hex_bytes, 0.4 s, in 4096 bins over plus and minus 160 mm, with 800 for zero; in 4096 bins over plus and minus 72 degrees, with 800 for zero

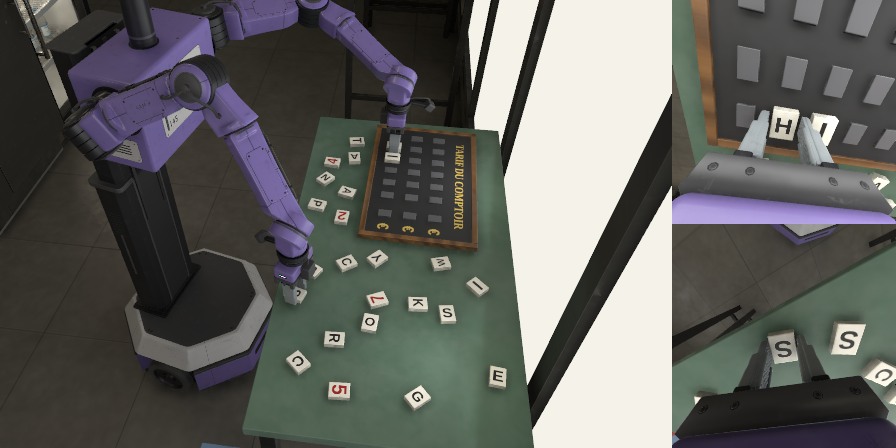R -87 1059 812, 0 100 0, 42 0 91, 36. L 178 1045 1342, 1 100 0, -16 0 -99, 42. Base. Camera 1896, 0 72 70, 100 -1 0

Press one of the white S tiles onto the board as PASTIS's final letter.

8087FD7F3800800800FFA8018057E48008008007FF800800800
